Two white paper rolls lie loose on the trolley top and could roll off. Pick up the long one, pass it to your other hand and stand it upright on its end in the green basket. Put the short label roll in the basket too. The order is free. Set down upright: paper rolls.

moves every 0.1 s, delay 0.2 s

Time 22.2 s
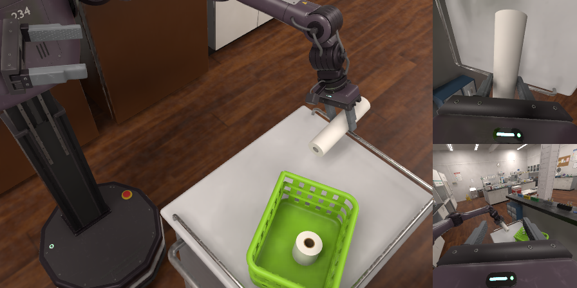C552 R451591369595513528527506404079e354641320 L580693423534590473439543566050e497623488

R527512488502501505500 L464460468478495515500
R526514488502501505500 L462464467479495516500
R526514489502501505500 L461466466479495517500
R527514489502502505500 L459469465480496517500e497497509
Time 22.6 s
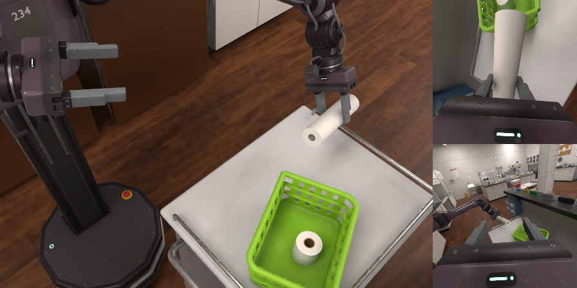C552 R465597363594520527526511404079e360640321 L566676410519583447424547546050e494621494

R527515490503502506500 L458471465481497518500
R526517491503502506500 L457474463482498519500
R525518491502502506500e518498506 L456477463483498519500
R524519492502502507500 L455480463484499518500
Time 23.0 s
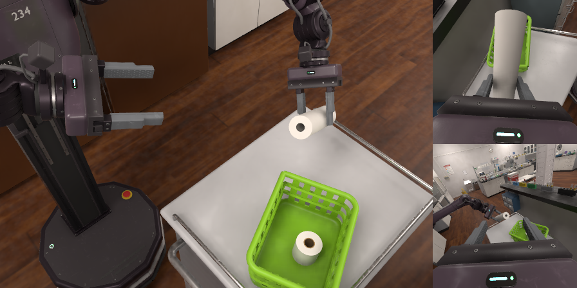C552 R480605358592528526522517404079e367639323 L547662393501565424409532527050e492620499

R523521494503502508500 L455482463485500519500
R522522496503503508500 L455484463486501519500
R520523497503503508500 L455487464487501518500
R516521498503503507500 L456489465488502518500
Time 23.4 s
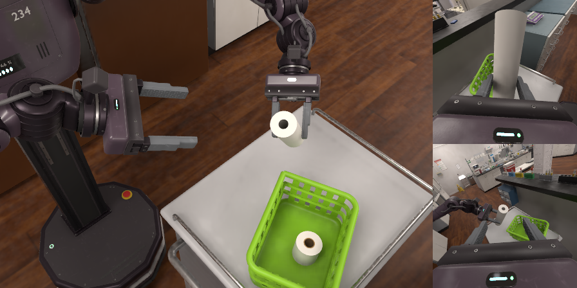C552 R491615355589538525516524404079e374637325 L528655376486545412403510521050e491624500

R511518500502502506500 L459491468489502516500
R506512501502502505500 L469494477492501512500
R502507501 L480496486495501507500
R500503501 L489496494497501503500
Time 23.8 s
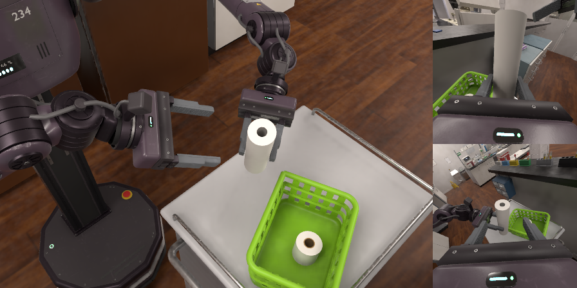C552 R498623355586545523511528405079e379635327 L513652363475528407403492523050e491632496

R499500501500500501500
hold
hold
hold
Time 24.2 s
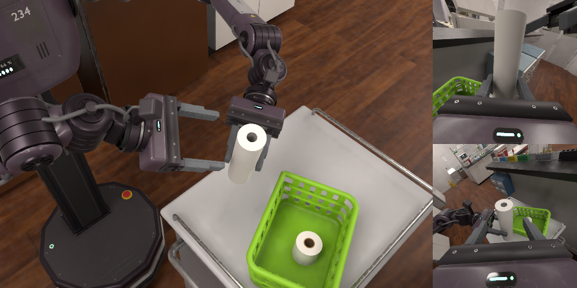C552 R499624355585547523510529405079e380635327 L509651361474523406404488524050e491633495

hold
R496499500
R495499500 L497499500
hold
hold
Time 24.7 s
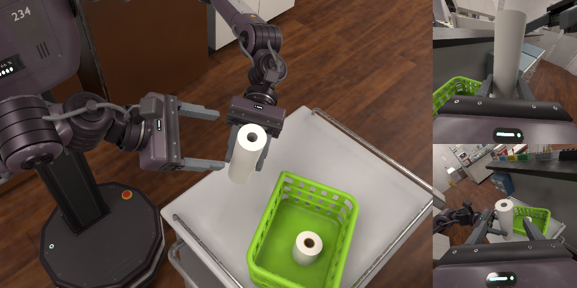C552 R498624355585547523510529405079e379635327 L510651361474523406404488524050e491633495

L498498501
hold
R500499501
R505502502
R512506504500500499500
R520511506
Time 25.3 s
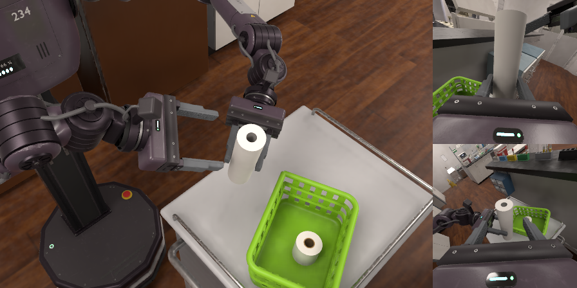C552 R499625355585547523510529405079e380635328 L509651361474523406404488524050e491633495

R525514506
R525513507
R520510506
R513507504
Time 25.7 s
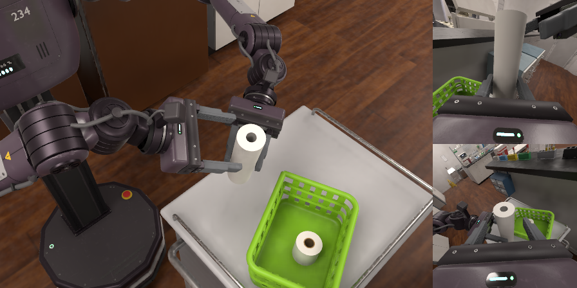C552 R509630357585546523510529405079e386635332 L509651361474523406404488524050e491633495

R508505503
R504502502
R501500501
hold
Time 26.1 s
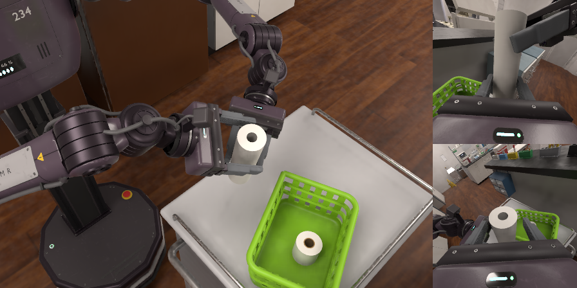C552 R516634359586546523510529405079e389635334 L509651361474523406404488524050e491633495

hold
R498499500500500500460
R498499500500500500460
R498499500500500500460
R497499500500500500460
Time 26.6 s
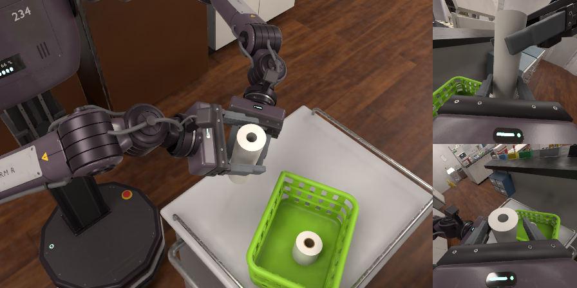C552 R516634359586546523510529405079e389634334 L509651361474523406404488524050e491633495

R497499501500500499460
R498499500500500499490
R498499500500500500490
R498499500500500500490
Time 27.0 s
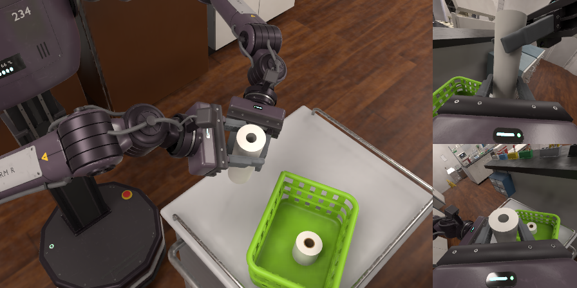C552 R516634359586546523510529405050e389635334 L509651361474524406404488524050e491633495

hold
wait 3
L498498501500500500529
hold
hold
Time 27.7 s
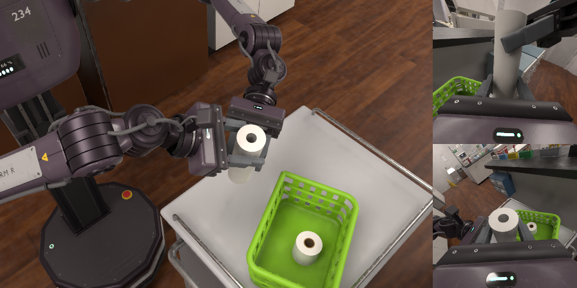C552 R516634359586546523510530405050e389635334 L509651361474524407404488524050e491633495

hold
hold
hold
L498500502
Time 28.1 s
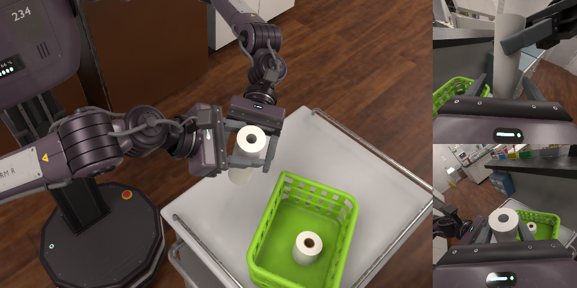C552 R516634359586546523510529405050e389635334 L509651361474523406404488524079e491633495

L500498507
L502496516
L505493529e495479520
R499499499499501500500 L506491540e491466528
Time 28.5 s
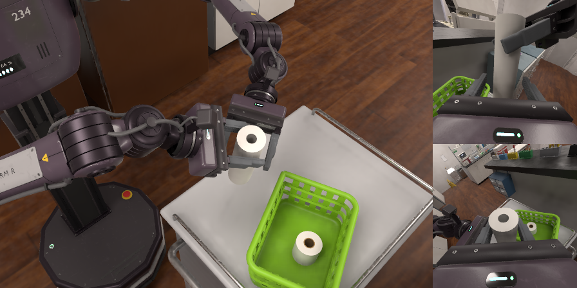C552 R516634359586546523510529405050e389635334 L510651364474524406404488524079e490631498

R503502494497502499500 L503491548499500500500
R509507485494504499500e505499504 L499492550
R517515472491507499500 L495493548500501500500
R524520464488509499500 L494494542
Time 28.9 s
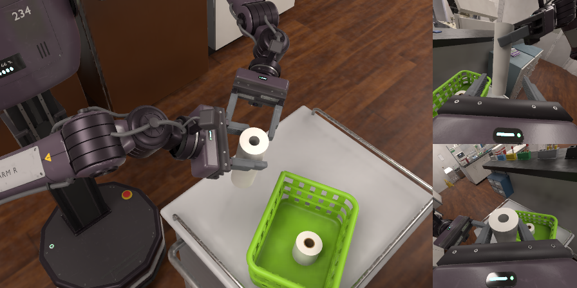C552 R519636356587547518507524403050e390634335 L513647384474523406404488524079e484607511

R526522460487510499500 L495495531
R524519463487509499500 L496497520
R517514473490507499500
R509507485494505499500
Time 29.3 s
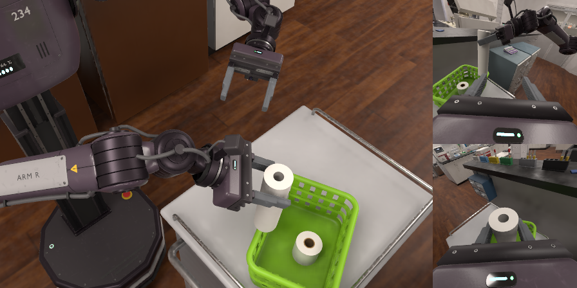C552 R531646339588547497494505400050e395631338 L511645398473524407404488524079e478591514

R501502493
hold
R496498500500500500500
R498498501 L498499501
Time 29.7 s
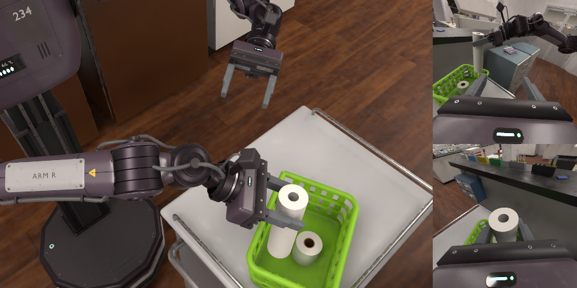C552 R534648335588546491489500401050e396630339 L511646398473523407404488524079e478591514

hold
hold
hold
hold
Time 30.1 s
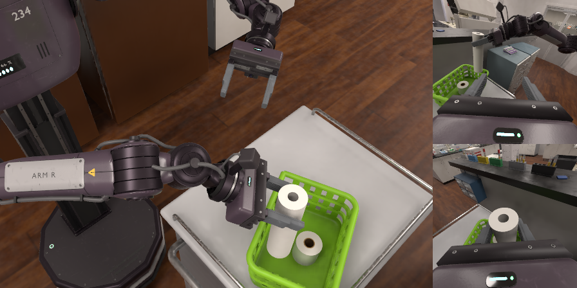C552 R534648335588546491489500401050e396630339 L511646399473523407404488525079e478591514

R496497501
hold
hold
hold
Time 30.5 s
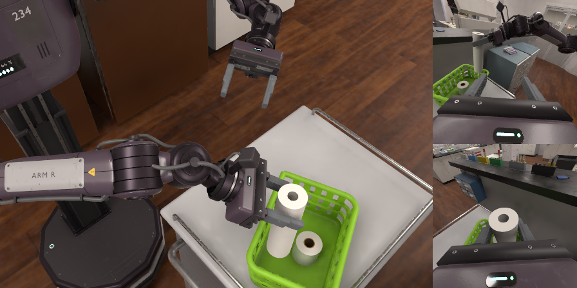C552 R533648335588546491489500401050e396630339 L511646398473523407404488525079e478591514

R498505501
R498513500
R497525500
R497534500
R498540500
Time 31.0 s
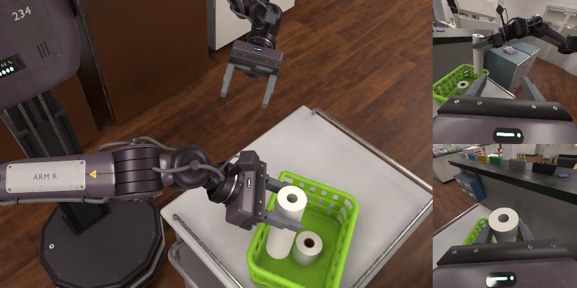C552 R534652335588546491489500401050e396633339 L511646399473523407404488525079e478591514

R498539500
R497535501
R497529501
R497520501
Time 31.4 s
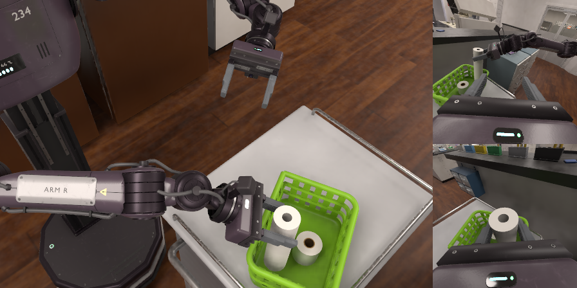C552 R534670335588546491489500401050e395639342 L511646398473523407404488525079e478591514

R497515500
R497510500
R497507501
R497503501
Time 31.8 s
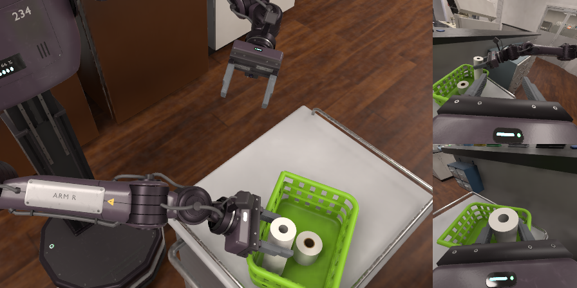C552 R534680335588546490489500401050e395642344 L511646399473523407404488525079e478591514

R498500500
R498499500
hold
hold
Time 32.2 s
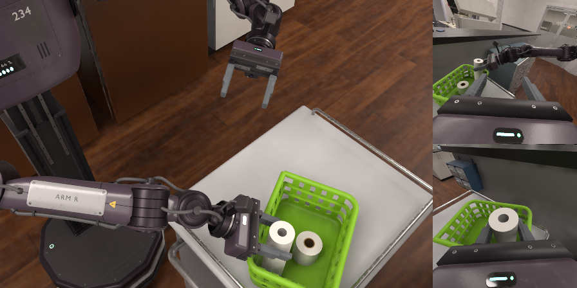C552 R534682335588546491489500401050e396642345 L511646399473523407404488525079e478591514

R497499500500500500522
hold
hold
hold
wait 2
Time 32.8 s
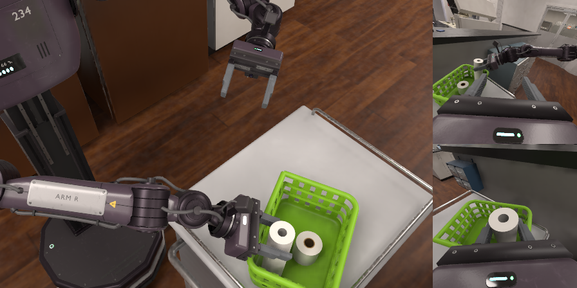C552 R534682335588546491489500401064e395642344 L511646399473523407404488525079e478591514

hold
hold
R497497501
R494495501
R488491501e493505495
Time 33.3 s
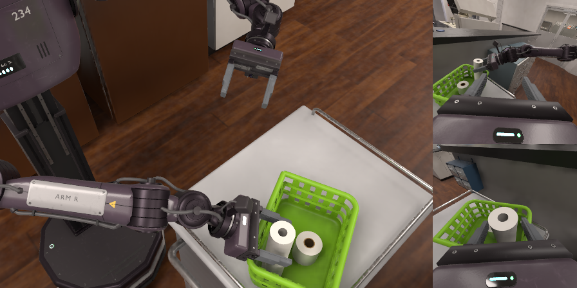C552 R533681335588547491489500401072e395642344 L511646399473523407404488525079e478591514

R482485502
R475478502
R469473503
R467471504
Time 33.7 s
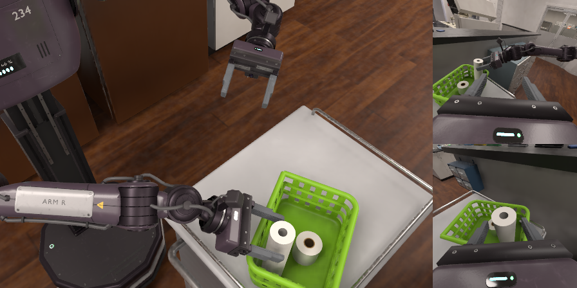C552 R526676336588547490489500401072e388645338 L511646399473523407404488525079e478591514

R469473504
R474477503
R482484502
R490491501
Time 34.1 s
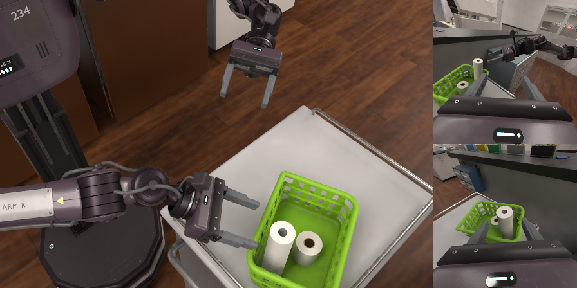C552 R513664337588546490489500401072e377645330 L511646399473523407404488525079e478591514

hold
R498499500
hold
hold
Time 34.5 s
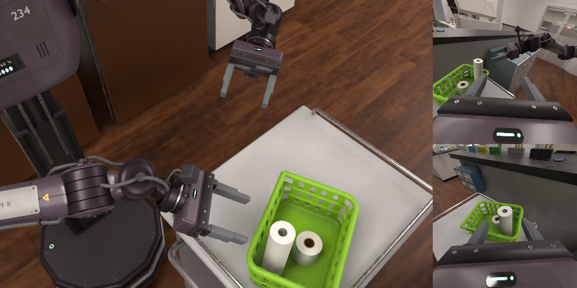C552 R511662338588547491489500401072e375645329 L511646399473523407404488525079e478591514

hold
hold
hold
R499499500
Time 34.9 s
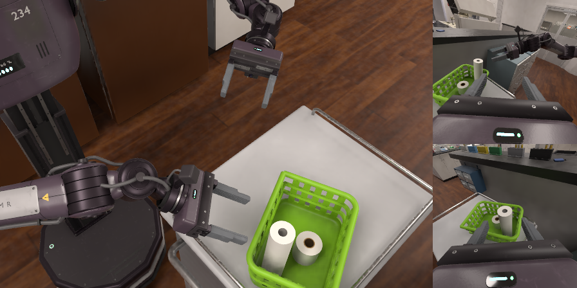C552 R511662338588547491489500401072e375645329 L511646399473523407404488525079e478591514

hold
hold
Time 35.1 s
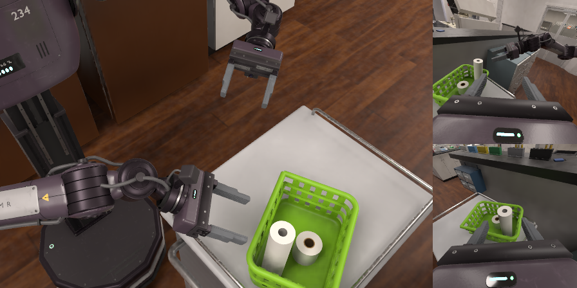C552 R511662338588547491489500401072e375645329 L511646399473523407404488525079e478591514

hold
hold
hold
hold
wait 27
done
